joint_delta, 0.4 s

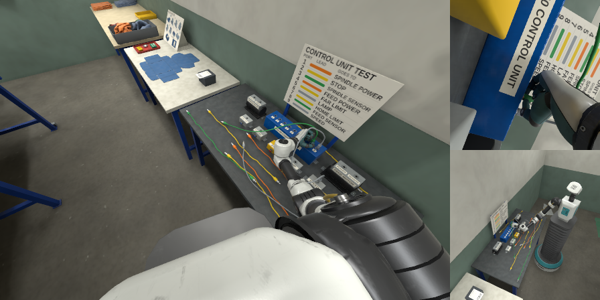R joints 10 25 54 -66 -63 35, 373 -629 102, -45 -86 -24, 87 -48 10, 1, tips 13 35 106, 18 58 109, 7 45 63, -10 42 56, -22 42 51. Torso joints 438. Base. Head -18 55. Camera 57 -23 731, 54 -18 -82, -32 -95 0

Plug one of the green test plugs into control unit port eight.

R494502531538492438499t508523485i505476481m500500500r500500500l500500500 B500500500 E500500
